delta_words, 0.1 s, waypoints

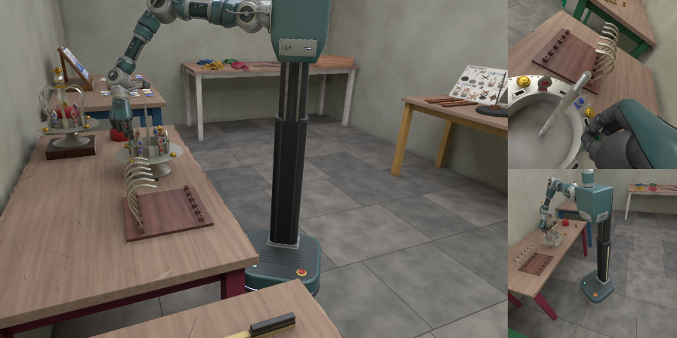R -467 420 1247, 4 99 11, 21 10 -97, 0, tips 20 53 119, 25 57 126, 5 40 119, -10 43 56, -22 42 51. Base. Camera 1308, 1 40 92, 100 -3 0

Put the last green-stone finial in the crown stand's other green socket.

R right 0t501527481i495477489m499493495r500500500l500500500 B500500500
